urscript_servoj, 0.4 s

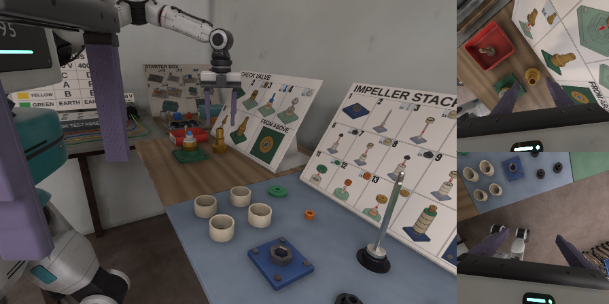R joints 106 56 -80 120 -69 105 -112, 358 -227 227, 0 0 -100, 0 -100 0, 128. L joints -48 126 33 91 115 -71 111, 477 399 109, 0 0 -100, 100 1 0, 72. Torso joints 316. Base. Camera 471 -412 330, 4 92 -38, 100 -4 2
servoj([1.8578, 0.9741, -1.3914, 2.0934, -1.2115, 1.8397, -1.9562]) # right
rq_move(0) # right
servoj([-0.8333, 2.2068, 0.5780, 1.5814, 2.0073, -1.2375, 1.9405]) # left
rq_move(111) # left
set_torso([0.316])
set_base([0.000, 0.000, 0.0000])

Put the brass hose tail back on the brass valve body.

servoj([-0.9173, 2.2120, 0.5615, 1.5864, 1.9787, -1.1411, 1.9533]) # left
set_base([0.000, 0.000, -0.0006])
